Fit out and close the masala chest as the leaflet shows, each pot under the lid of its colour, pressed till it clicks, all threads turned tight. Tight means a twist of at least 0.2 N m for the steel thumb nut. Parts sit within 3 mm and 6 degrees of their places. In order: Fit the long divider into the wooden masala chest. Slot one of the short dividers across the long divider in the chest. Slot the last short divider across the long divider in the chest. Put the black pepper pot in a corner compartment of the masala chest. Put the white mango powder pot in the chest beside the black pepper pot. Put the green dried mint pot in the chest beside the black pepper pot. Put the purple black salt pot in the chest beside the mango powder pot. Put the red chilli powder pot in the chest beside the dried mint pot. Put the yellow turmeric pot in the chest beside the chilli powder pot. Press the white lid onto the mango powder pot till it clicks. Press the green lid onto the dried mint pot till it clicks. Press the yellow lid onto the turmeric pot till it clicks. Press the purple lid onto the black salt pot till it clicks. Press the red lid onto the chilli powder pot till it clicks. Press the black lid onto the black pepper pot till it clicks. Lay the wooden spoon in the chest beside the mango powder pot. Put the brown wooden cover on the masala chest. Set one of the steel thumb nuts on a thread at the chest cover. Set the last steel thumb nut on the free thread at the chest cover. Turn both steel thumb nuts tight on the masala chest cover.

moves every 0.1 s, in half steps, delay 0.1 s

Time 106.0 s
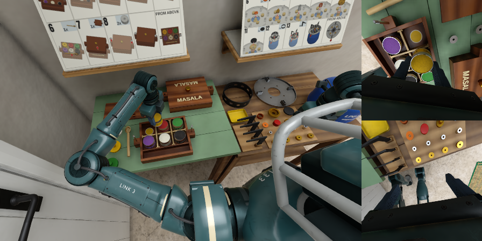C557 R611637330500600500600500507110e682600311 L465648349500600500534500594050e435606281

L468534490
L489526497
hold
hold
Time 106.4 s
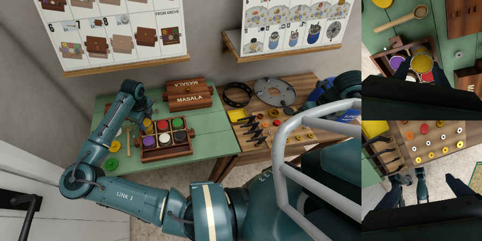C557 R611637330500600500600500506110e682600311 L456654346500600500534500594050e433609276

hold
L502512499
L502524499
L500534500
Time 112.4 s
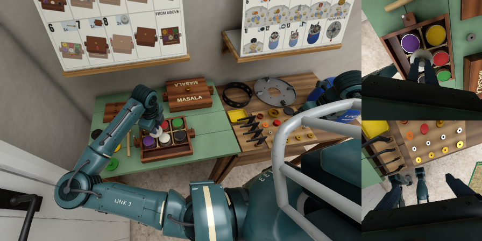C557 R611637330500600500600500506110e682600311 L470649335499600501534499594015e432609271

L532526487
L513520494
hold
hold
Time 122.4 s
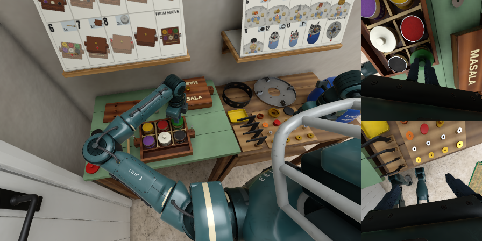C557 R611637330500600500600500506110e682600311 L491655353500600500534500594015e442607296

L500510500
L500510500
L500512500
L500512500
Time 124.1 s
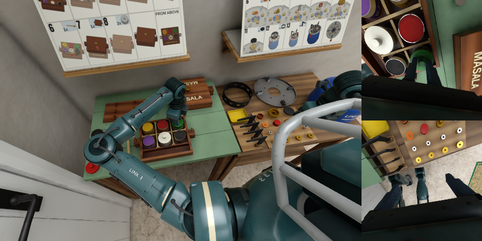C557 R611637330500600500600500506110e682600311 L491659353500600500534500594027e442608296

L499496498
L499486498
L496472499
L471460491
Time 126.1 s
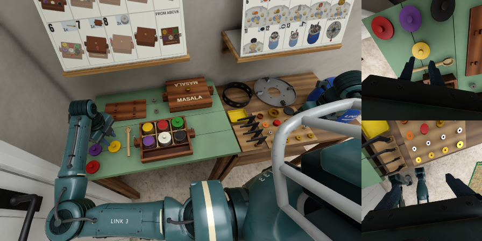C557 R611637330500600500600500506110e682600311 L418658327500600499534500594034e430614254

hold
hold
hold
L500508500
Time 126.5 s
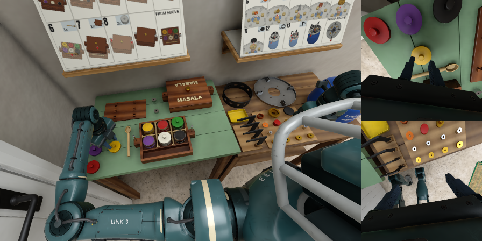C557 R611637330500600500600500506110e682600311 L418663327500600500534500594034e430615253

L499518498
L499524496
L499524498
L500522500
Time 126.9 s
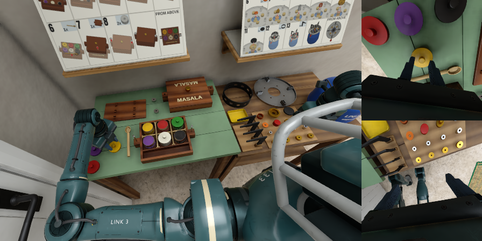C557 R611637330500600500600500507110e682600311 L418667327500600500534500594034e430615253

L500518500
hold
L500502500
L500500500500500500474
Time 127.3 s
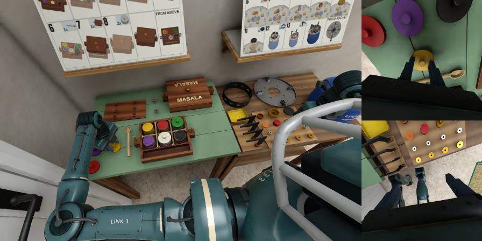C557 R611637330500600500600500507110e682600311 L418670327500600500534500594034e430615253

hold
hold
hold
hold
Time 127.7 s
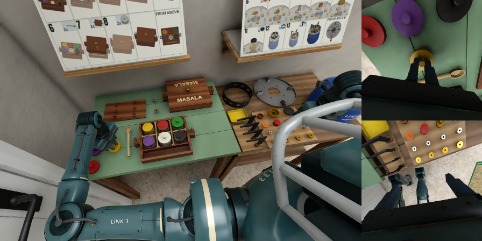C557 R611637330500600500600500507110e682600311 L418670327500600500534500594015e430615253

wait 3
L501488502
L501474502
L501450502
L503430503
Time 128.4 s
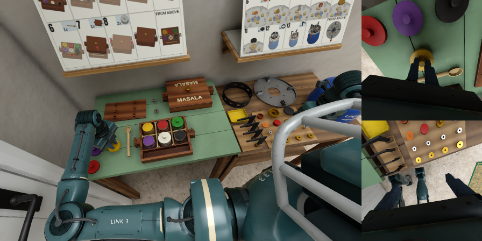C557 R611637330500600500600500506110e682600311 L418667327500600500534500594015e430615253

L512422507
L525424516
L545436529
L564452539
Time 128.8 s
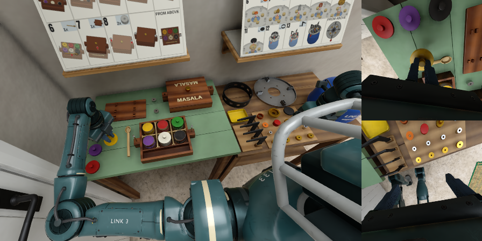C557 R611637330500600500600500506110e682600311 L420651329500600500534499594015e430614256

L578470545
L583482546
L588490542
L590496540e511486549
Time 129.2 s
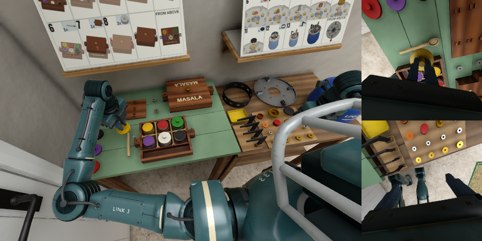C557 R611637330500600500600500506110e682600311 L436643338500600500534500594015e431612267

L582516534
L569534525
L541546514
L516544506
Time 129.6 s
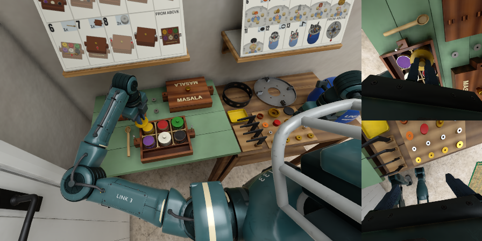C557 R611637330500600500600500506110e682600311 L454646346500600500534500594015e433611276

L504528501
L500510500
hold
hold
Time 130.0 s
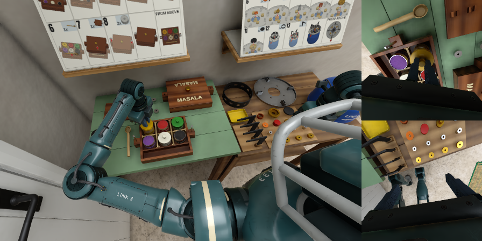C557 R611637330500600500600500507110e682600311 L456653346500600500534500594015e433612276

L500502500
L500508500
L499512498
L499512498
L502510499
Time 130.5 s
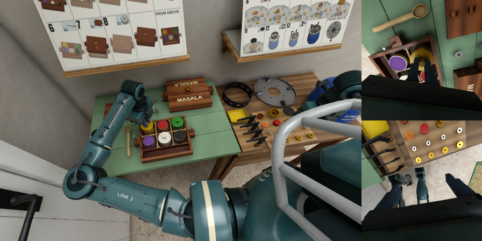C557 R611637330500600500600500507110e682600311 L456654346500600500534500594015e433612276

L502510499
L500512500
L500512500
L500510500
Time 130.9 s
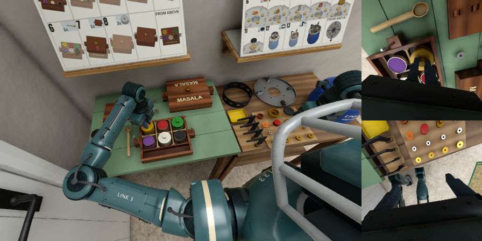C557 R611637330500600500600500506110e682600311 L456656346500600500534500594015e433613276

L500510500
L500512500
L500512500
L500518500
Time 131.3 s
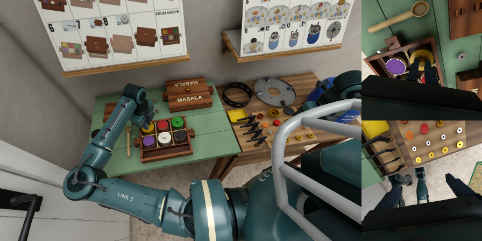C557 R611637330500600500600500506110e682600311 L456658346500600501534499594015e433613275

L500522500
L498502501500500500500
L500502500
hold
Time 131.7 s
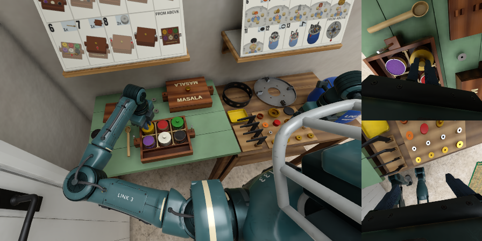C557 R611637330500600500600500506110e682600311 L456658346500600501534499594015e433613275

hold
L500502500498500499500
hold
L500502500500500500514
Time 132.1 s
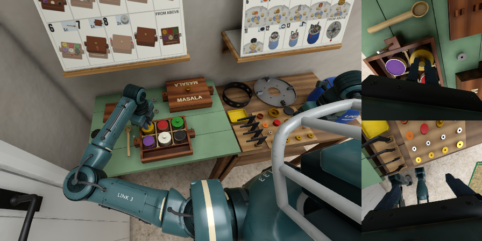C557 R611637330500600500600500506110e682600311 L456658346500600501534499594015e433613275

L502502499500500500500
hold
hold
hold
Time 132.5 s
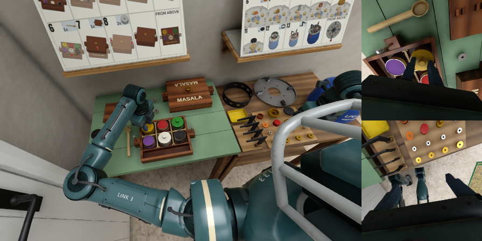C557 R611637330500600500600500506110e682600311 L456659346500600500534500594029e433614275

L498490501
L498476501
L486456495501494502500
L468440488502488506505
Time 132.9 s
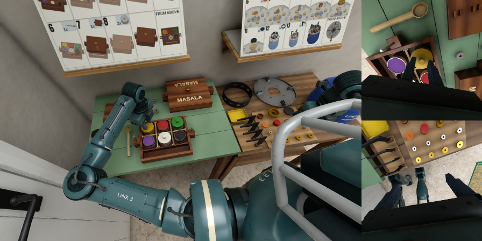C557 R611637330500600500600500506110e682600311 L456655346500600500534500594029e433613276

L440448479503478512500
L413474470503468518500
L397494466504462522500
L394502462502462522500
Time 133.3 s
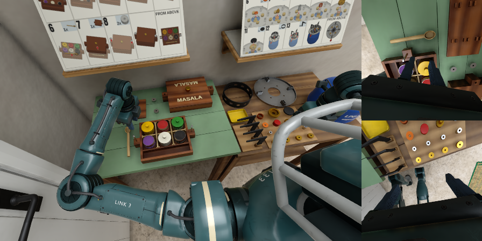C557 R611637330500600500600500507110e682600311 L441646341490599502515500599034e432612271

L396508462500462523500
L396514462498460523500
L396518460496460524500
L398522459496462524500
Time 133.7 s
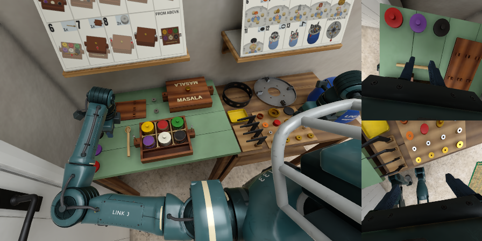C557 R611637330500600500600500506110e682600311 L418648332473596496485500599034e431613262

L405530462496464522500
L414542465493468519500
L440548477495476514500
L470550489498488507500
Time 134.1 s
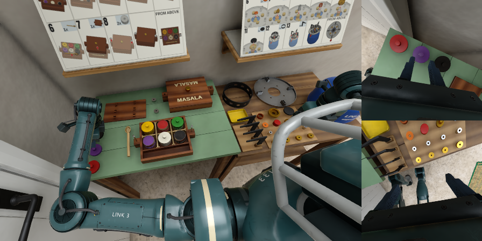C557 R611637330500600500600500506110e682600311 L398656324462591483460501592034e430615260

L490534494
L498514499501500502500
hold
hold
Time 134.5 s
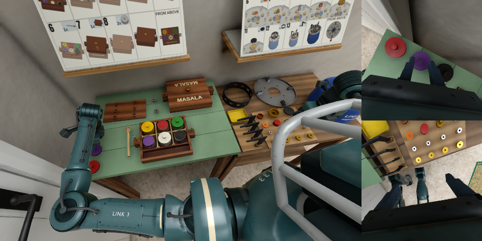C557 R611637330500600500600500506110e682600311 L396662323460590482457500590034e430615259

L500510500
L498518499
L498524499
L498524501
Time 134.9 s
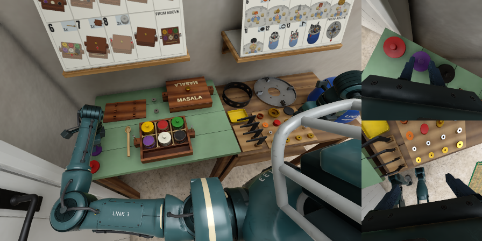C557 R611637330500600500600500506110e682600311 L396664323460590482458500591034e430615259

L500522500
L500518500
L500510500
L500504500
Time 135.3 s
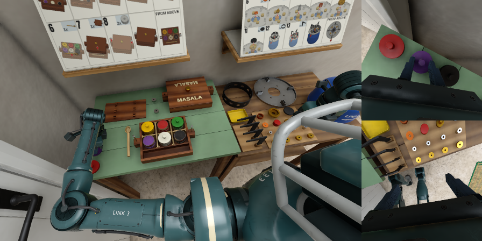C557 R611637330500600500600500506110e682600311 L396669323460590482458500591034e430616259

hold
L500500500500500500475
hold
hold
hold
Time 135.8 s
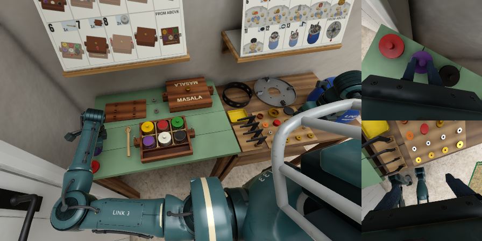C557 R611637330500600500600500507110e682600311 L396669323460590482458500591022e430616259

hold
hold
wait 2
L504474501
L511448501500504500500
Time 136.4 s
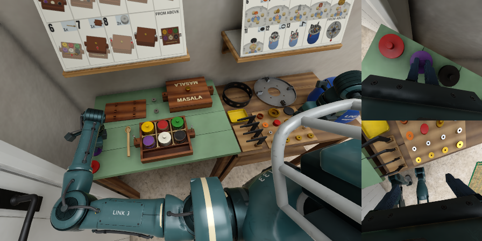C557 R611637330500600500600500506110e682600311 L396668323460590482458500591015e430616259

L529432500500516500500
L552428500498528501500
L577438500498538501500
L594452504499546498500
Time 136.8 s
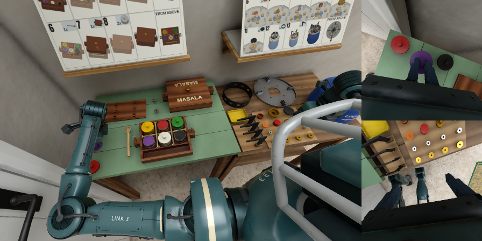C557 R611637330500600500600500506110e682600311 L404654323458590488472499596015e430615256

L603460505499550498500
L605464507499552498500
L606466509500550500500
L606466511500550500500
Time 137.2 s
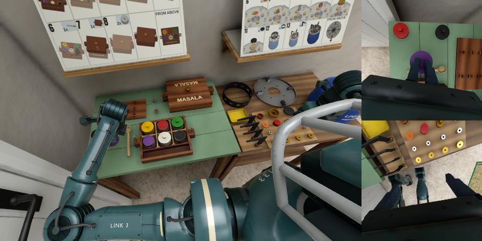C557 R611637330500600500600500506110e682600311 L426645325456590504509499600015e430614252

L607468514498550499500
L606476515498548499500
L599510515499544498500
L584546512499538498500
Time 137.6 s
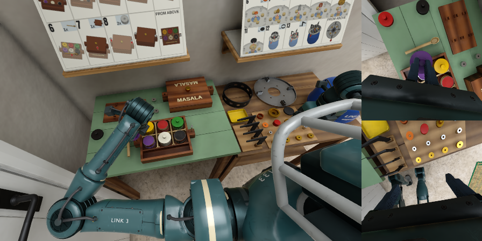C557 R611637330500600500600500506110e682600311 L449639328460590519544500590015e430613258

L554562508499524498500
L524560504499510498500
L506538500
L502514499
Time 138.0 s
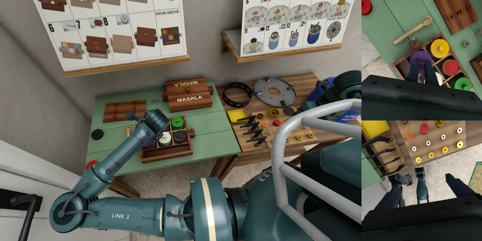C557 R611637330500600500600500507110e682600311 L459651329464590524557500582015e430614260

hold
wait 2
L500504500
L498510501
L498512501
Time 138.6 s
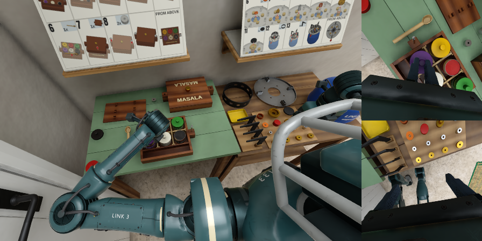C557 R611637330500600500600500506110e682600311 L459652329465590525557500582015e430614259

L500512500
L502512499
L500512500
L500510500
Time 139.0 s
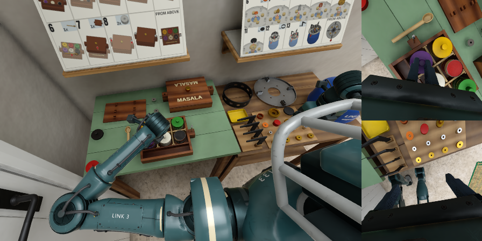C557 R611637330500600500600500506110e682600311 L459655329464590525557500582015e430615259

L500510500
L500512500
L500512500
L500510500
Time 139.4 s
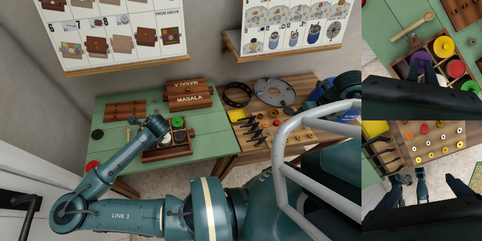C557 R611637330500600500600500506110e682600311 L459657329464590525557500582015e430615259

L500514500
L500518500
L500520500
L498502501500500500500
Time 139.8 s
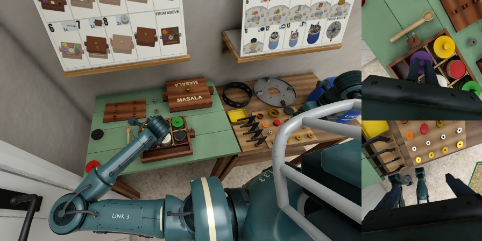C557 R611637330500600500600500507110e682600311 L459658329463590526557500582015e430615258

L500502500498500499500
hold
hold
L500502500499500498500
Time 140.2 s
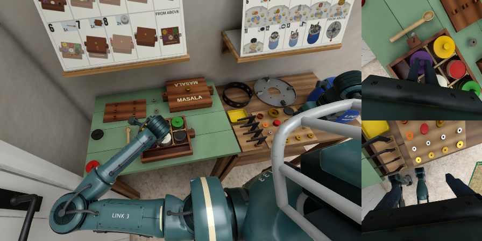C557 R611637330500600500600500506110e682600311 L459658330464590525557500582015e430615259

hold
L500502500498500499514
hold
hold
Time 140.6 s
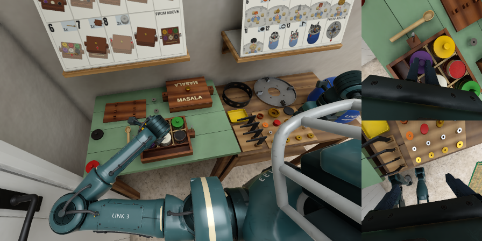C557 R611637330500600500600500506110e682600311 L459658330464590525557500582020e430615259

hold
hold
L499492498
L497478497
L480472480500498500500
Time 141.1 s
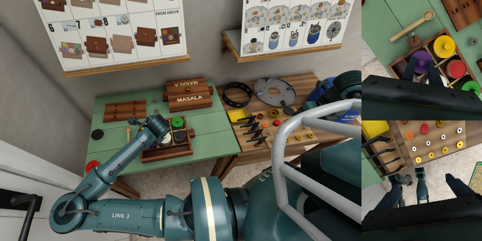C557 R611637330500600500600500507110e682600311 L459657329464590524557500582029e430615259

L458476460501492502506
L439492444502488501500
L428508439502486501500
L417514439501486504500
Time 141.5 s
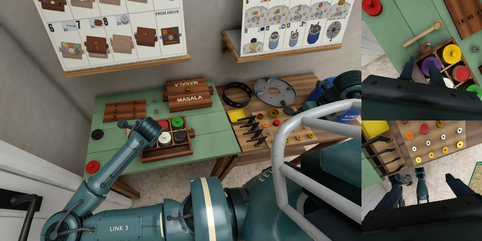C557 R611637330500600500600500507110e682600311 L451653322463590523552500585035e431613246

L413514447502486506500e527492408
L407512457504488507500e529496424
L403512464504488507500e526494437
L401510473504490507500e521492457
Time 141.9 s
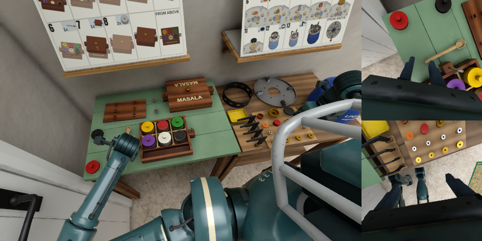C557 R611637330500600500600500506110e682600311 L432656310457588521544500590035e437611226

L400508482505490509500e514496474
L399508486503490510500e507500486
L404508489503492510500e503498495
L430514494502494508500
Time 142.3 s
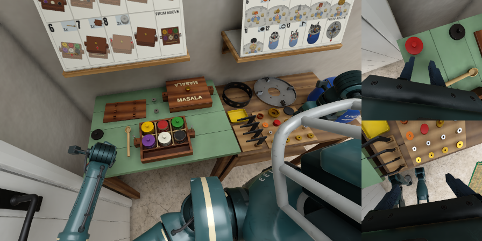C557 R611637330500600500600500506110e682600311 L410658305451585519537500593035e440610219

L460520496
L484518500502498501500
L494508502
L501500502501500502500
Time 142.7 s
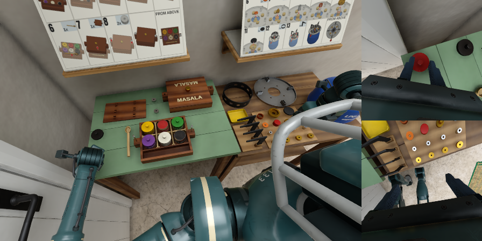C557 R611637330500600500600500506110e682600311 L399661304447583519534500594035e440610219

hold
L500500500
L498508499
L496516499
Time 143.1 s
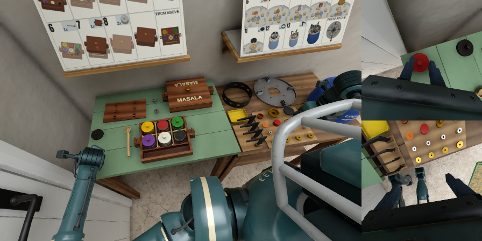C557 R611637330500600500600500506110e682600311 L399661304447582519534500594035e440610219

L498522499
L498524499
L500522500
L500520500
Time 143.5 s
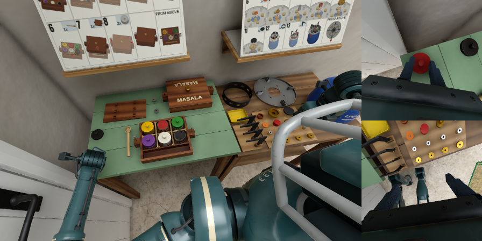C557 R611637330500600500600500507110e682600311 L398666303447582519534500594035e440609220

L500514500e499508498
hold
hold
L500500500499500498474
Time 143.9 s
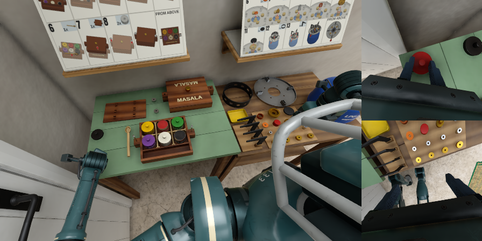C557 R611637330500600500600500507110e682600311 L398669303446582519534500594035e440610220

hold
L500502500500500500500
hold
L500502500
